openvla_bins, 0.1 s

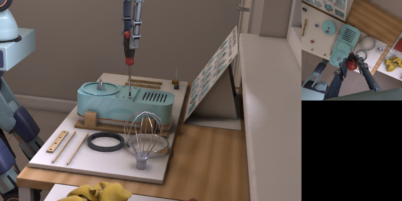R -60 -177 1417, -7 93 36, 51 34 -79, 31. Base. Camera 1366, 6 -93 -35

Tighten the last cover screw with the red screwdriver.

128 127 128 131 98 117 40 128 128 128
